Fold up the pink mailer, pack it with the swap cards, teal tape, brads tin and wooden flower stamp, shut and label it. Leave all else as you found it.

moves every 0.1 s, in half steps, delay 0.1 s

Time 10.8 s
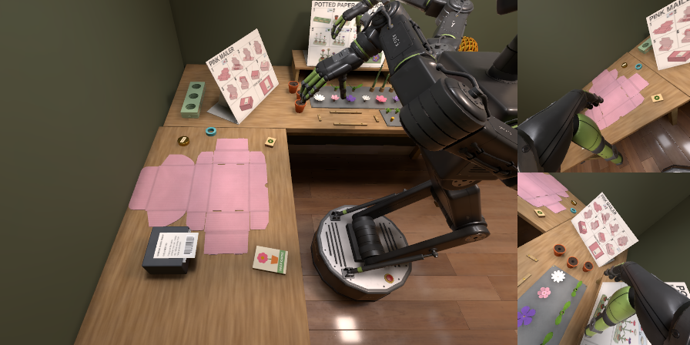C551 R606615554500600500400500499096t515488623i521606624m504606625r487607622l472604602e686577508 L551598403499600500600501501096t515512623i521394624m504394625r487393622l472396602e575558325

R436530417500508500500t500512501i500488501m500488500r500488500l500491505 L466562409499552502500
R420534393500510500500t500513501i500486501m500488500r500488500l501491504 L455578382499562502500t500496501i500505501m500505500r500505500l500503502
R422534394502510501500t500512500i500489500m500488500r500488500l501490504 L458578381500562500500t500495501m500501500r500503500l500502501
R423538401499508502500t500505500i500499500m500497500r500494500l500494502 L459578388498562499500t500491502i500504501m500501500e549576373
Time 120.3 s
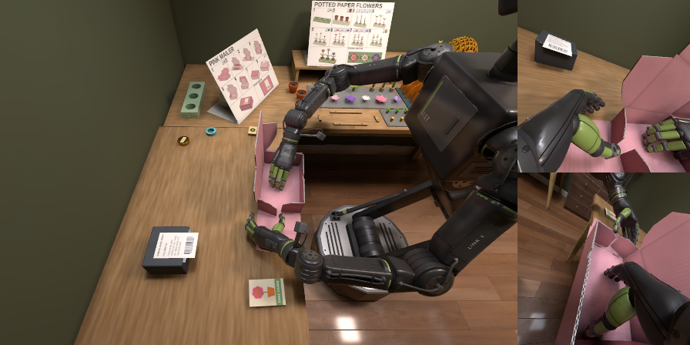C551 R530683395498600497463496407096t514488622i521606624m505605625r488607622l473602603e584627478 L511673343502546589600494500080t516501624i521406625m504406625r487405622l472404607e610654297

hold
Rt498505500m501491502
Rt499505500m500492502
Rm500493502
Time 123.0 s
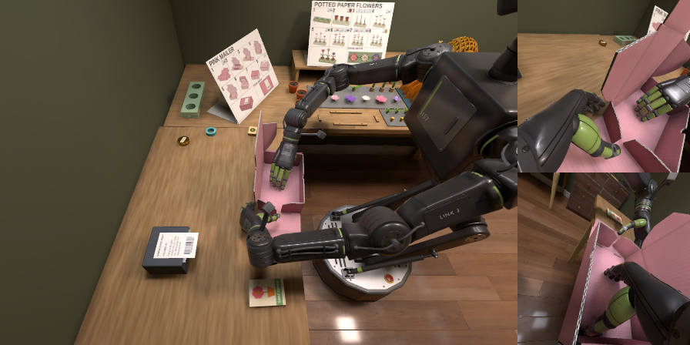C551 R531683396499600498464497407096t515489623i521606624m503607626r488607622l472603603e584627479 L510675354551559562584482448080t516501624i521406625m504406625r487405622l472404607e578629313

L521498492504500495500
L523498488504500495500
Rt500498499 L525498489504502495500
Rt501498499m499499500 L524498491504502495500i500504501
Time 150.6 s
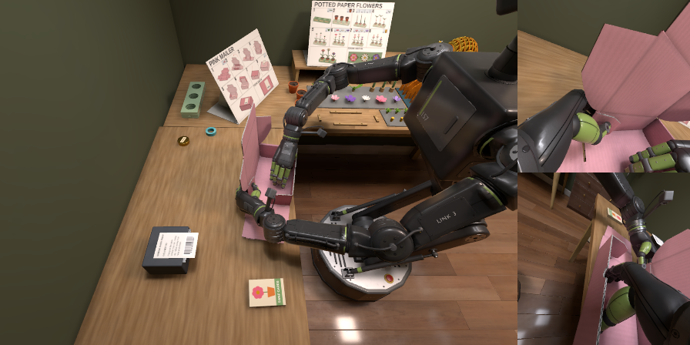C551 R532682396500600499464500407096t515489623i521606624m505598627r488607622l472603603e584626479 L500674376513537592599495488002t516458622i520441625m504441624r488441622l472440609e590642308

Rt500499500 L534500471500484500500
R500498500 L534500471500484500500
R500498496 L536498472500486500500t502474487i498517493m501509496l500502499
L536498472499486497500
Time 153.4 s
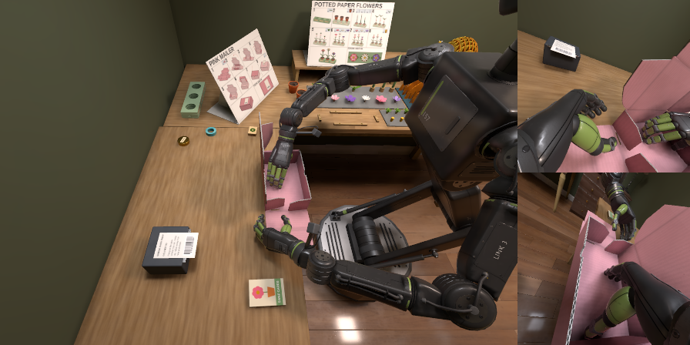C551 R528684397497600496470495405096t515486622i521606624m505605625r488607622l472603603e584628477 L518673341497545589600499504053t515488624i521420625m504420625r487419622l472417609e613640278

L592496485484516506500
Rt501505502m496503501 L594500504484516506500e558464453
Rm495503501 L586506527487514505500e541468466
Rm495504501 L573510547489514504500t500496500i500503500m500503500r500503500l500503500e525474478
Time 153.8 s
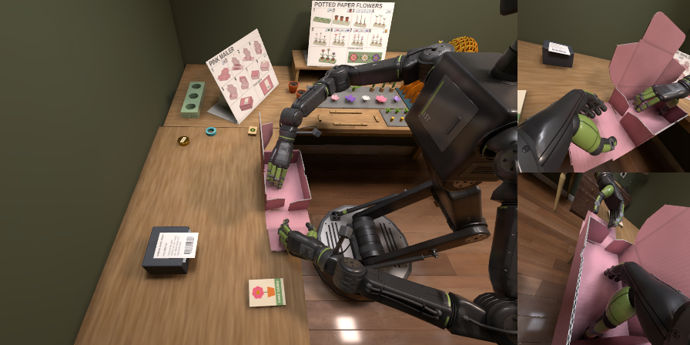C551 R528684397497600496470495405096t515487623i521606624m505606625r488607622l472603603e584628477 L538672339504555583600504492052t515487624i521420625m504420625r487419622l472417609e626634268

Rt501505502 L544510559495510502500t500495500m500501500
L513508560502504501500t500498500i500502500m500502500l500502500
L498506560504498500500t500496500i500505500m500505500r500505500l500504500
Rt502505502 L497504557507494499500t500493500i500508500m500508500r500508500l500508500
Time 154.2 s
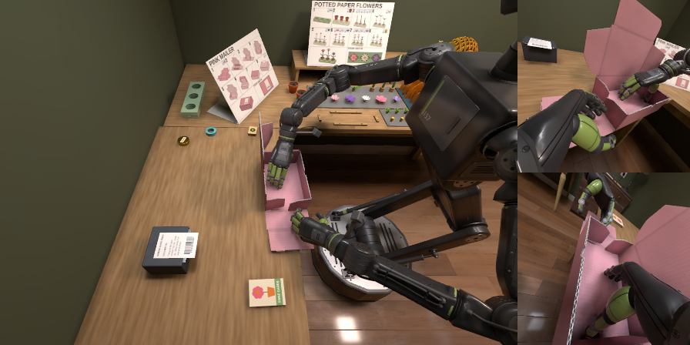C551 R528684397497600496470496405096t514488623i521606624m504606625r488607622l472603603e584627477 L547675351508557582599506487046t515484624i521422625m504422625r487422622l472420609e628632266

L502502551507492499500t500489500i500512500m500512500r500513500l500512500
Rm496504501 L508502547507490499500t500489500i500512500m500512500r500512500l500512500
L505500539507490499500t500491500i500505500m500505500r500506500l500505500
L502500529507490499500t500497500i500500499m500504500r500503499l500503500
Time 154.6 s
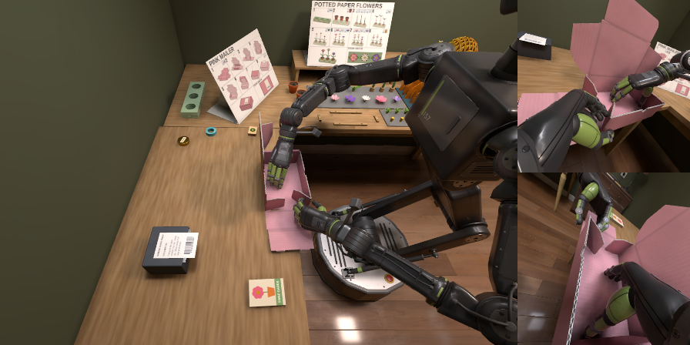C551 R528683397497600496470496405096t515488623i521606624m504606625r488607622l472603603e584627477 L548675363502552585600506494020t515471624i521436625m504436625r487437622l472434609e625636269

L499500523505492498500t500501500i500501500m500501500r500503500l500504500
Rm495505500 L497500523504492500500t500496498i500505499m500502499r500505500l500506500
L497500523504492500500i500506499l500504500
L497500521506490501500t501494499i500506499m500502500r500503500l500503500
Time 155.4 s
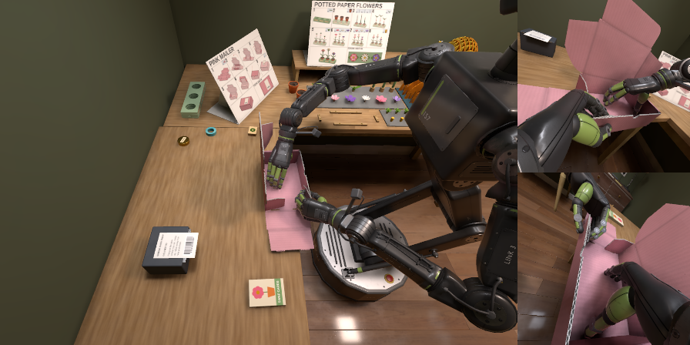C551 R528684397498600497470496405096t516487623i521606624m502610625r488607622l472603603e584627477 L548674369494547588600505504006t516462622i521441625m504440625r487443622l472441609e633649279

Rm499497502 Lt501494498i500506498m500503499r500502500
Rm499497502 Lt501492497i500508498m500504499r500503499l500502500
Rt501506502m500496502 Lt501491497r500504499l500502500
Lt501490497i499509498
Rm500495502 Lt501488496i499510497m500504499
Rt500507502 Lt501486495r501504499l500501500
Rm500494502 Lt501484494i499511496m500505498l500502500
Rm500493502 Lt501483494i499512496r501504498
Rt500508502 Lt502482493i499513496m500505498r501505498
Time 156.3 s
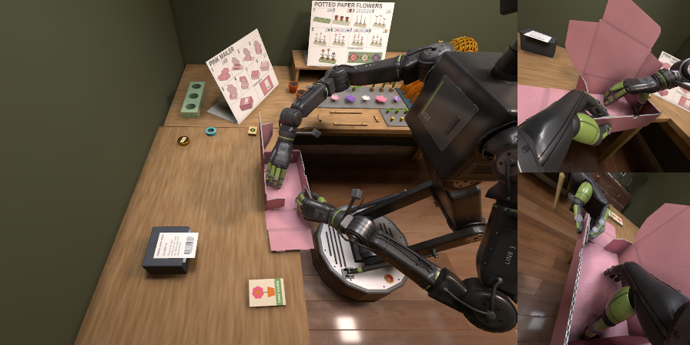C551 R528684397497600497469496405096t516486622i521606624m503609625r488607622l472603603e584627477 L548674369494547588600506504004t516461623i520442625m504443625r487445622l473446609e633649279

Rm500492502 L498502504t502480492i500514495m501506498
Lt502479491i500515494m501507497r500504498l500501500
Rt499509503m500491503 Lt502478490
Rt499510503 Lt502476489i499515493
Rm500490503
Rt499511503m501490503 Lt501483493i499511496m500505498r501503499
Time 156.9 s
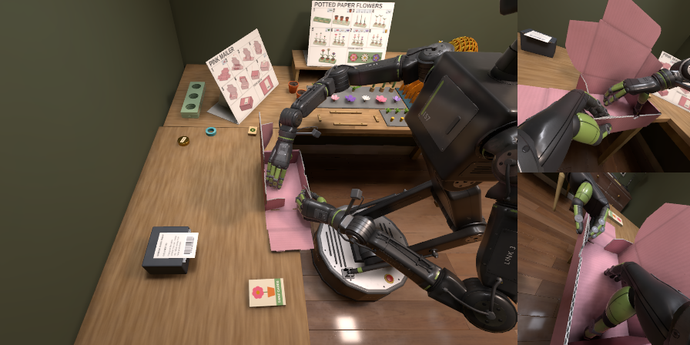C551 R528684397497600497469496405096t516486622i521606624m503609625r488607622l472603603e584627477 L548674369494547588600506504003t516461623i522443625m504443625r487445622l473447609e633649279

Lt500496499i499503500m500501500r500501500
Rm501489503 Lt500502500i500499500m500498500r500499500l500498500
Rt499511503 Lt500504500i500497500m500496500r500496500l500496500
Rm501488503 Lt500507500i500493500m500493500r499489501l500492500
Rt499512503m501487503 Lt500519501i500486500m500486500r500480499l500482500
Lt499516501i499482499m500486500r501485499l499483501
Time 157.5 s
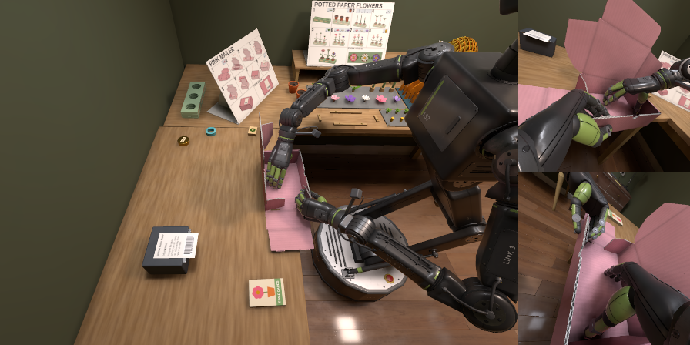C551 R528684397498600497469496405096t516486623i521606624m504609625r488607622l472603603e584627477 L548674370494547588600505504012t516466623i522438626m504439625r487440623l473442609e633649279

Rm501486503 Lt499511501i499483498m500489500r501491499l500489500
Li499488498r500497500l500492499
Rt499512503m501485503 Lt500502500i500497500r500498500
Rm501484503 Li500505501
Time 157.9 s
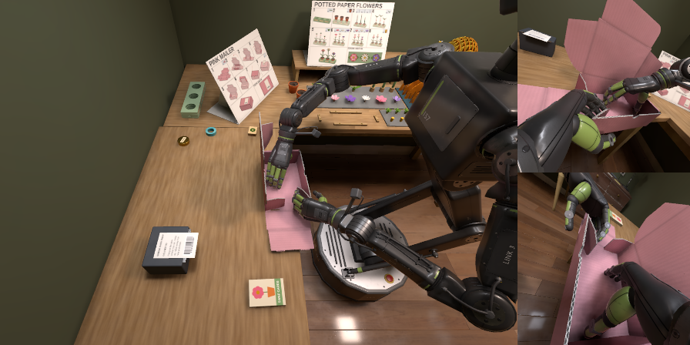C551 R528684397497600497469496405096t516487623i521606624m504609625r488607622l472603603e584627477 L548674370494547588600505504047t515482625i520417624m504424625r487424622l473423609e632649279

Rt498513503 Li500507501
hold
Rm501483503 Li501503500
Rt498513503 Li501503500
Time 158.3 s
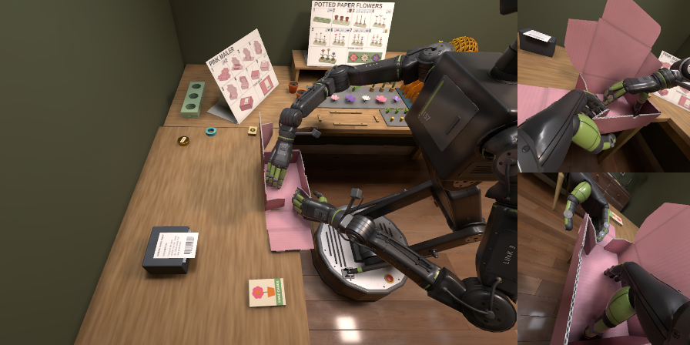C551 R528684397498600497469496405096t515487623i521606624m504609625r488607622l472603603e584627477 L548674370494547588600505504045t515482624i521422625m504423625r487423622l473421609e632649279

Rt498514503m501482503
L500498491498500499500t500506500i500496501m500495500r500495500l500496500
Rt499514503m501481503 L501492468489500500500i500494501
Rt499513503 L501488444483500499500t500508500i500491500m500493500r500493500l500492500
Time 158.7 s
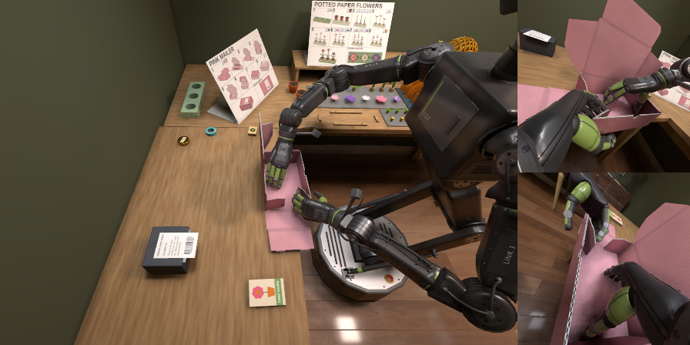C551 R527684397498600497469496405096t515487623i521606624m504609625r488607622l472603603e584627477 L548674369494548588600505504046t515484624i521422625m504422625r487422622l473420609e633649278

L504488432478498499500t500507500i500493499m500494500r500493500l500493500
Rt499512503m501481504 L512490429477494499500t500507500i500494499m500493500r500493500l500494500
Rt499511502m501481503 L524494425484488497500t500510500i500491500m500490500r500490500l500494498
Rt499510502m501481503 L538498427493482495500l500494498e563456462
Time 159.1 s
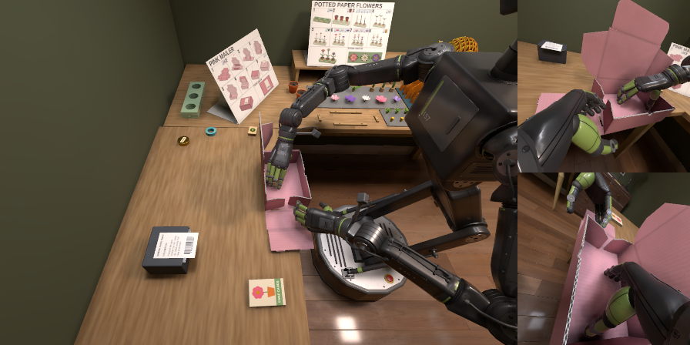C551 R527684397497600497469496405096t515488623i521606624m504607625r488607622l472603603e583627477 L549672355492560579600505506065t515493624i521413625m504413625r487413622l472410609e636640270

Rt499509502 L559502445509476495500e586468474
Rt499508502 L572504466522470494500e607486495
Rt499507501 L575516487528464495500e629524535
Rt499506501 L572536510529456498500e652568593
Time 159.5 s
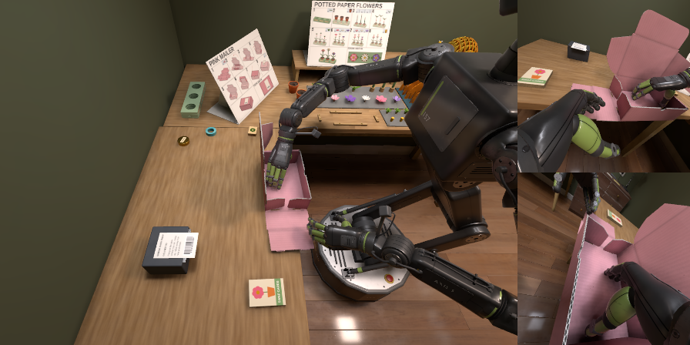C551 R527683396497600496469496405096t514488623i521606624m504607626r488607622l472603603e584627477 L561672342481557580597501523080t515501624i522406626m504406625r487405622l472404607e654634265

Rt499505501 L558556523529448498500e652590645
L533566530529446499500e626586682
L507570534527446499500e588574698
Rt500504501m501481502 L480566535525448498500e544562705
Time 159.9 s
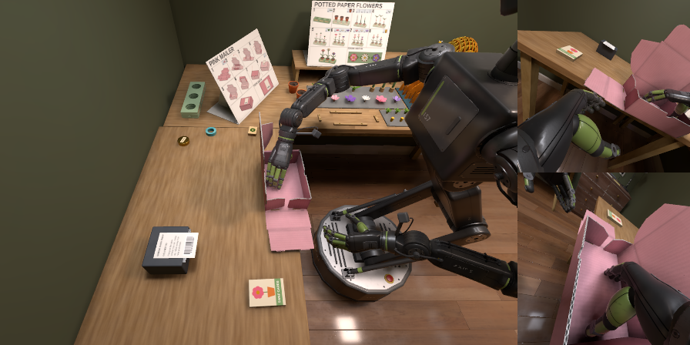C551 R527683396497600496469496405096t514488623i521606624m503607626r488607622l472603603e583627477 L571682345453540579583491554080t515501624i522405626m504406625r487405622l472404607e684650292

L456556535524448500500e503550707
Rm502481502 L432534536520458500500e464540672
Rt501504501 L418512532514470497500e441534616
L435488513e449526528
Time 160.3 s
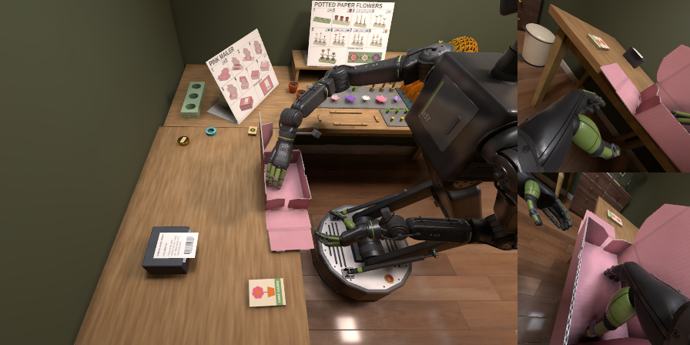C551 R528683396497600496469496405096t514488623i521606624m503606626r488607622l472603603e583628477 L563693351427527563559479578080t515501624i522405626m504406625r487405622l472404607e686661333

Rm501484502 L465468496498500495500e469516456
L487452485489510491500e480510411
Rm501486502 L496444489485516489500e474504386
Rt501504501m501487502 L501448494476526485500
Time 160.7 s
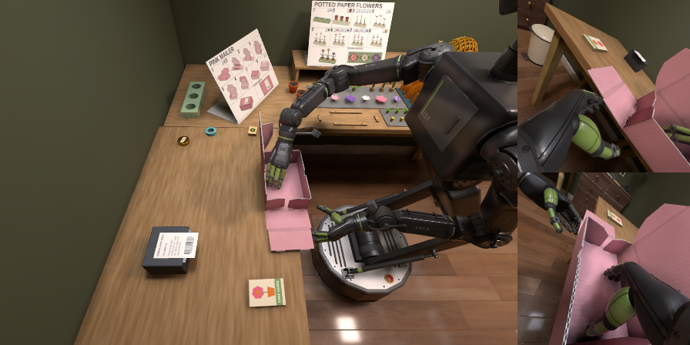C551 R527683397497600496469496405096t515488623i521606624m504603626r488607622l472603603e583627477 L554687352426530560556477580080t515501624i522405626m504406625r487405622l472404607e678665329

Rm501488502 L501454498468534479500
L499458502461538479500
Rm501489502 L497462507462536481500
Rm500489502 L497476507474524489500
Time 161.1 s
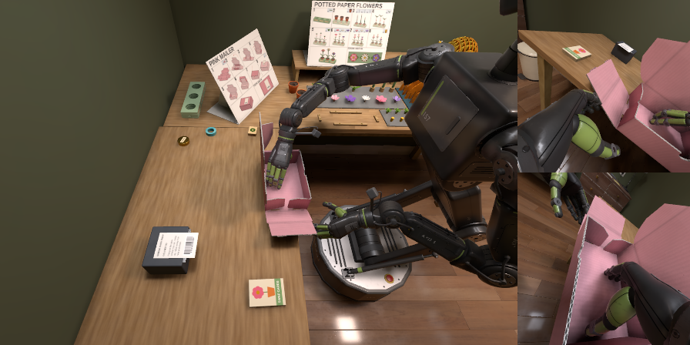C551 R527683397497600496469496405096t515489623i521606624m505603626r488607622l472603603e583627477 L555677352448556565572487569080t515501624i521406626m504406625r487405622l472404607e661662298

Rm500490502 L498490504
Rm500491502
Li500501500
Rt502503500m500492502
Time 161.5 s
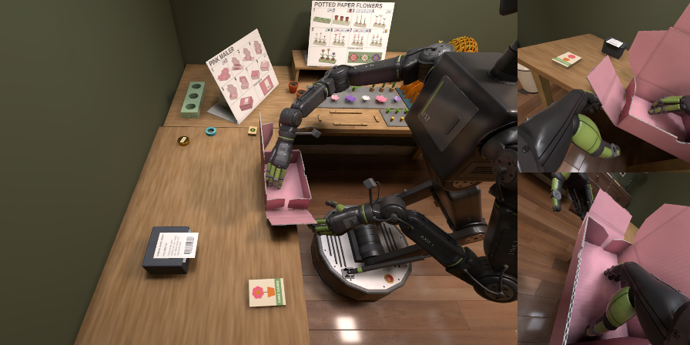C551 R527683397497600497469496405096t515489623i521606624m504604625r488607622l472603603e583627477 L556676352455562564576489564081t515501624i521405625m504406625r487405622l472404607e658662296

hold
Rm500493502 L497498503
Rt502504501 L495498502498500499500
Rm500493502 Li501500500
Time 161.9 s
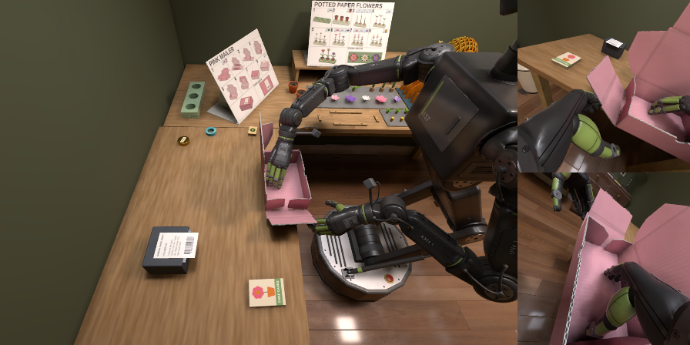C551 R527683397497600497470496405096t515489622i521606624m504604625r488607622l472603603e583627477 L556676352455562564576489564080t515501624i520406625m504406625r487405622l472404607e658662296

Rm500494502
hold
Rm500495502
Rt503504501
Rm500496502
Li501499499
hold
Rm500496502
Rm500497502 L496500498500504500500
L493498497495524502500i501500501
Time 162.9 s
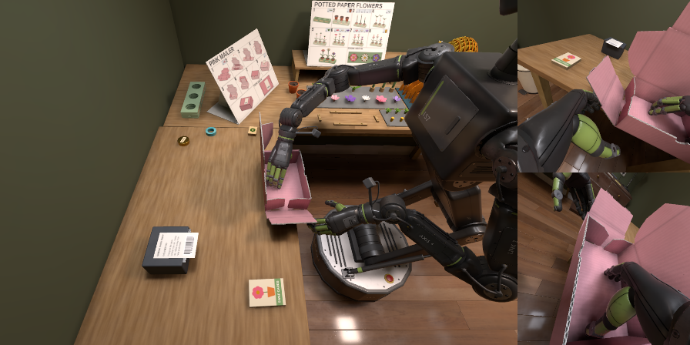C551 R527683397497600497470496405096t515489622i521606624m504605625r488607622l472603603e583627477 L555675352455563563576489564080t515501624i521406625m504406625r487405622l472404607e658662296

Rt503503501 L487496494492546503500e450442400
Rm500497502 L482496490491556505500e431418383
R507532505507500494500 L479496489491558505500
Rm499498502 L474496489490558507500
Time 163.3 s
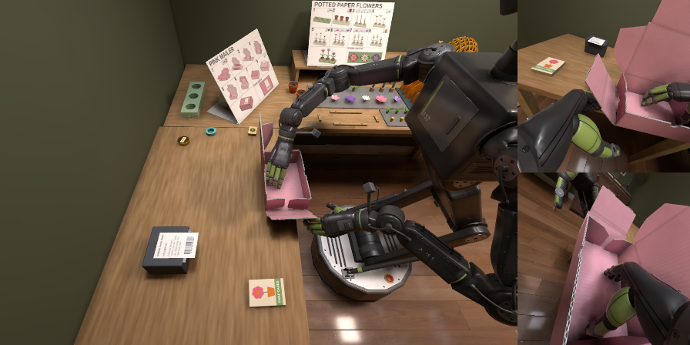C551 R527683397497600497470496405096t515489622i521606624m505605625r488607622l472603603e583627477 L554675351475566571593495537080t515501624i521406625m504406625r487405622l472404607e645646274

L468496488493554506500
Rm499499502 L452494490498536504500
L438494497501518503500
Rm499500502 L432496505502510501500
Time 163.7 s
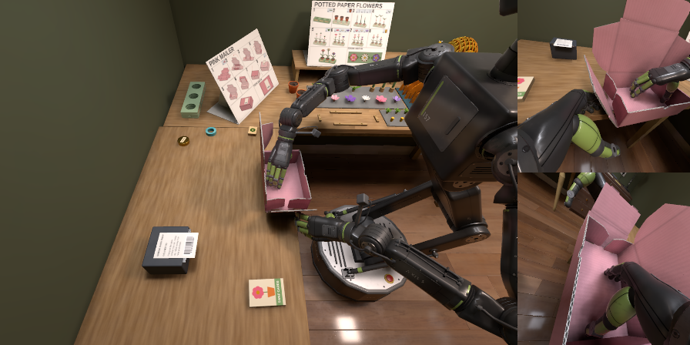C551 R527683397497600497470496405096t515489623i521606624m504605626r488607622l472603603e583627477 L547674349496568573600500506080t515501624i521407626m504406625r487405622l472404607e629633266

L434496506503510499500t500499500r500502500l500502501
Rt503503501 L447490505502508486500t500494501i500501500m500501500
Rm499501501 L465484504503506473500t501488501i500504500m500503500r500504500l500503501
L478482506508506462500t501479500i500509501m500506500
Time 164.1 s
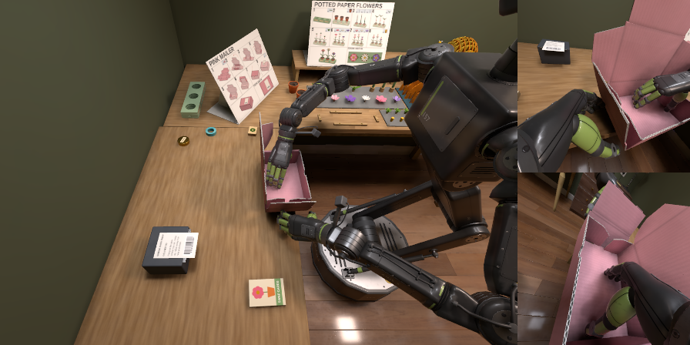C551 R527683397497600497470496405096t515490623i521606624m504605626r488607622l472603603e583627477 L535673349505567574600493500075t515498625i520409626m504406625r487407622l472406608e617631269

L483482504512506457500t501477498i500511500m500508499r500505500l500503501
L488482503520504454500t501479496i501513499m500509499
Rm498502501 L489484504527500453500t499511500i501498499m500503500r500504500l500504501
L490490507530488456500t499516501i501497500m500502501r500505500l500505501
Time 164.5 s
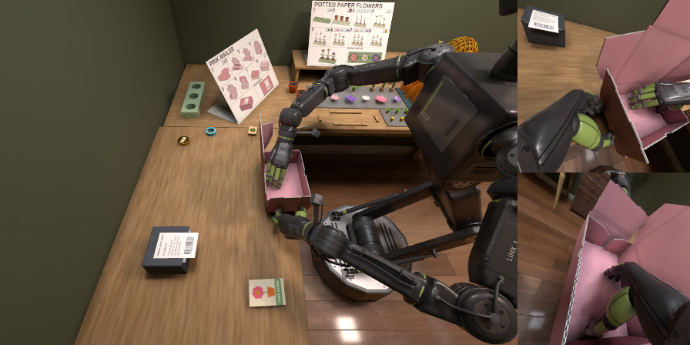C551 R527683397497600497470496405096t516490623i521606624m505605626r488607622l472603603e583627477 L532669350524556579594466495041t516474623i520420626m504415625r487412622l473409609e610630272

L492494509531476463500t499514501i501496500
Rm498503501 L494500508530468467500t500505500i501498500r500502500e513510499
L495500511528462471500e521506492
L499500513522456479500i501498500
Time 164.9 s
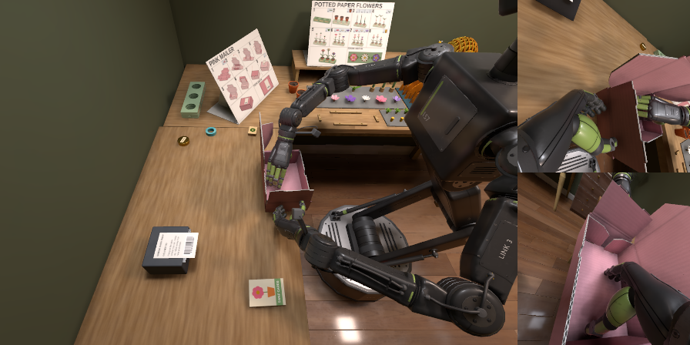C551 R527683397497600497470496405096t516490623i521606624m504605625r488607622l472603603e583627477 L531667352521526594580440498057t515489624i521417625m504417625r487416622l473414610e610633274

Rm498503501 L503502514513450486500i501498500
L505500513501454494500i501498500
Rm498504501 L505498513495464498500i500501500
L504496515490468498500e512506499
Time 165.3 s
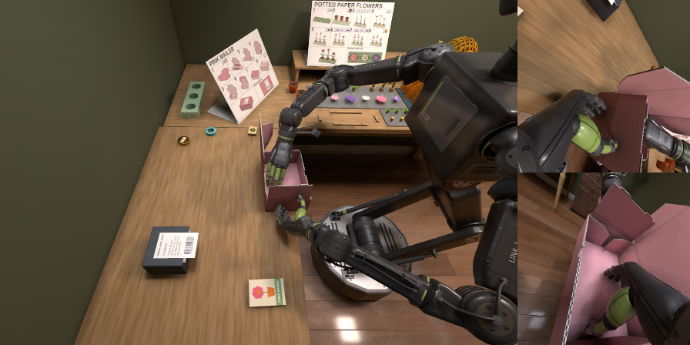C551 R527683397497600497470497405096t515490623i521606624m504605625r488607622l472603603e583627477 L531666355491518598572433519059t515490624i522415625m504417626r487416622l473414610e615630269

L505498519486466496500e520544520
L504498521482462496500t501500500e522570540
L505500519476460496500e512574553
Rm498505500 L502504520468458499500e494566563
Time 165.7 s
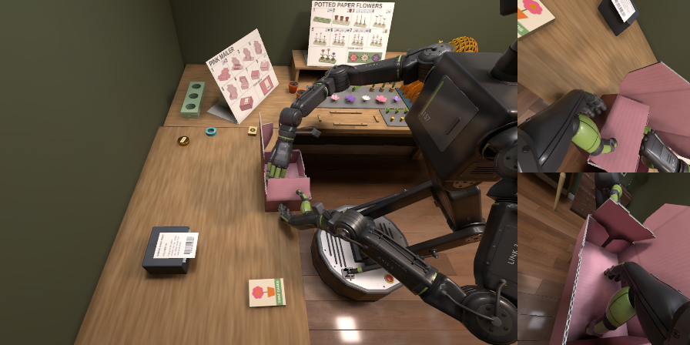C551 R527683397497600497470496405096t515490623i521606624m504605626r488607622l472603603e583627477 L531666357471527592565435539058t515489624i521417625m504417626r487416622l473414610e619637273

L501508522460460502500
L500512520456468507500
L497516516452478510500
Rm498505500 L494520508449496511500
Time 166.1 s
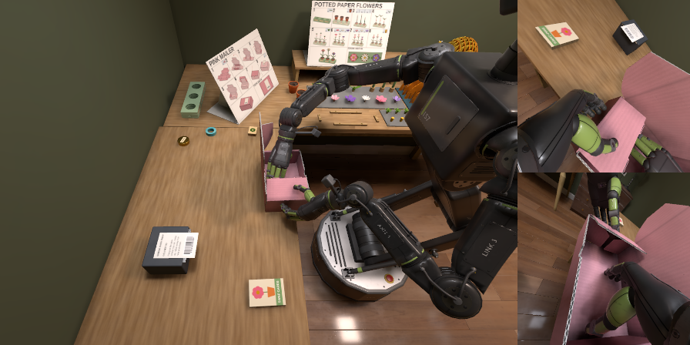C551 R528683397498600497470497405096t515491623i521606624m504606625r488607622l472603603e583627477 L531668361446549569551454573059t516490624i521417625m504417626r487416622l473414610e614651289

L492520503452510510500t498499500
L492516499470510504500e483492504
Rt503501500
Lt497498500
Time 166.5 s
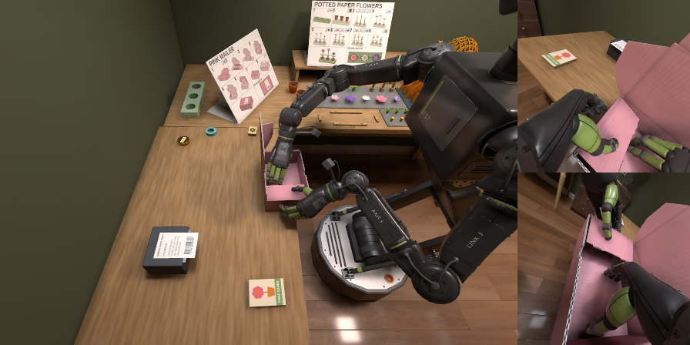C551 R528683397498600498470497405096t515491623i521606624m504606625r488607622l472603603e583627477 L530670362445562556556478580059t516491624i521417625m504417626r487416622l473414610e611650292

Lt497497500
Rm498504501
Rt504500500
Lt496497500
Lt496496500
hold
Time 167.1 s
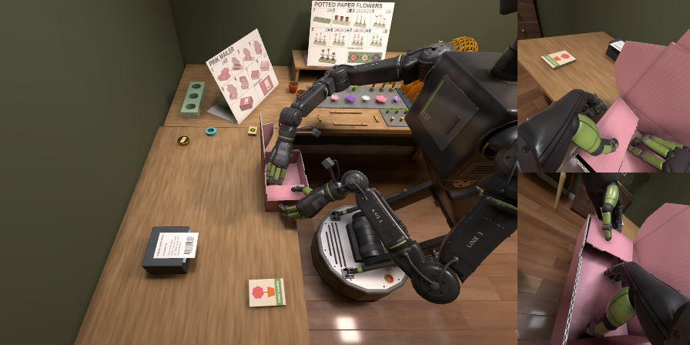C551 R528683397498600498470497405096t515491623i521606624m504606625r488607622l472603603e583627477 L530670362445562556556478580059t516491624i521417625m504417626r487416622l473414610e610650292

Lt496496500
hold
Lt496496500
hold
Lt495496500
hold
Lt495496499
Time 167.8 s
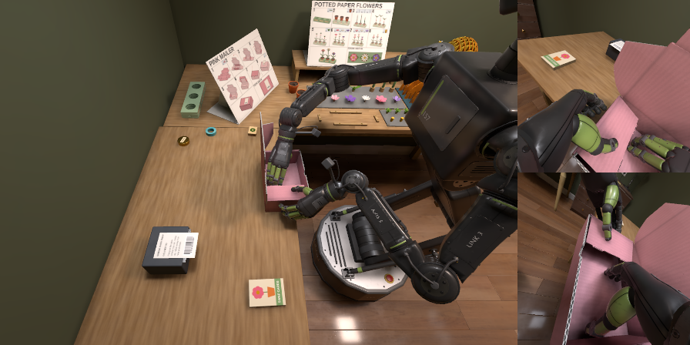C551 R528683397498600497470497405096t515491623i521606624m504606625r488607622l472603603e583627477 L530670362445562556556478580058t515490625i521417625m504417626r487416622l473414610e610650292

hold
hold
Lt496496499
Rm499504501
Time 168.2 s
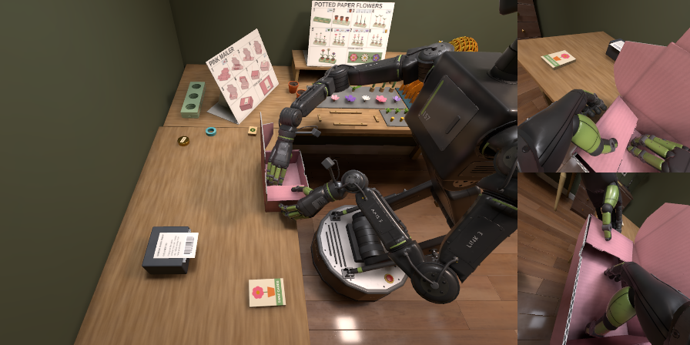C551 R528683397498600497470497405096t515491623i521606624m504606625r488607622l472603603e583627477 L530670362445562556556478580058t515490624i521417625m504417626r487416622l473414610e610650292

hold
hold
Lt496496500
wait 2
Rm498505500
hold
L497508497492500499500t496496500
L495510498482502501500
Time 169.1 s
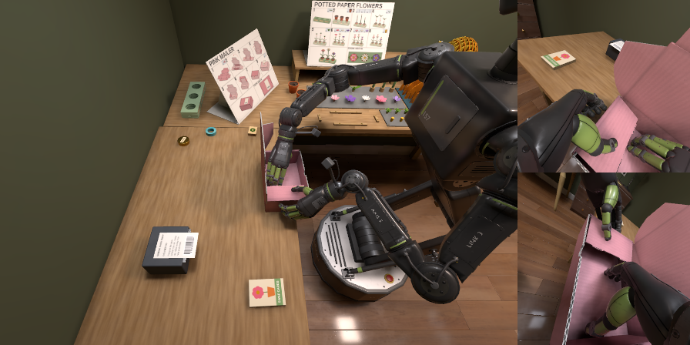C551 R528683397498600497470497405096t516491623i521606624m504607625r488607622l472603603e583627477 L530670362445562556556478580058t515490624i521417625m504417626r487416622l473414610e610650292

L494512499476502500500
L493512501474502500500t496495500
Rm498504500 L494510499478502499500
hold
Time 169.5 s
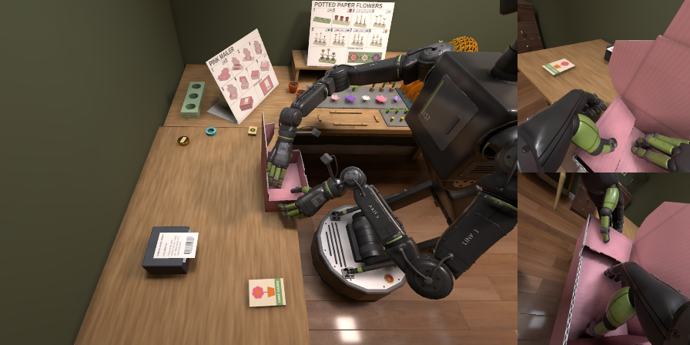C551 R528683397498600497470497405096t515491623i521606624m504607625r488607622l472603603e583627477 L530671362445569547558492581057t514489624i521417625m504417626r487416622l473414610e607650295

hold
L497506497t498497500
hold
Lt499498500
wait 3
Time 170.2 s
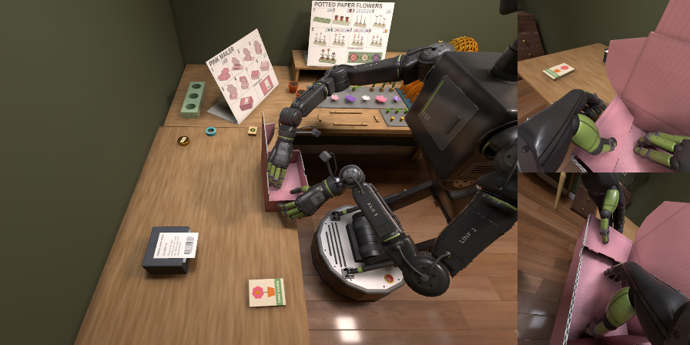C551 R528683397498600498470497405096t515491623i521606624m504607625r488607622l472603603e583627477 L530672362445570545559494581057t514489625i521417625m504417626r487416622l473414610e607650295

Lt499499500
hold
Rm497504501 Lt500499500
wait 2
Lt499499500
